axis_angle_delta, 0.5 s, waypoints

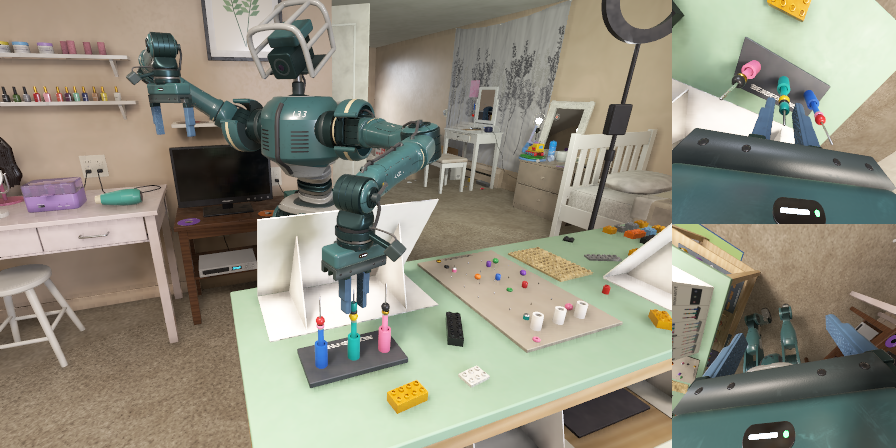R 377 -177 404, 0 0 -100, 0 -100 0, 110. L 547 439 135, 0 0 -100, 88 -48 0, 25. Base. Camera 1072 675 504, -83 -43 -35, -46 89 -1

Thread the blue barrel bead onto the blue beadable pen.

left position: -0.3 0.3 5.6; rotation: -0.07 -0.05 1.00 0.6
base: 0.0 0.0 0.0
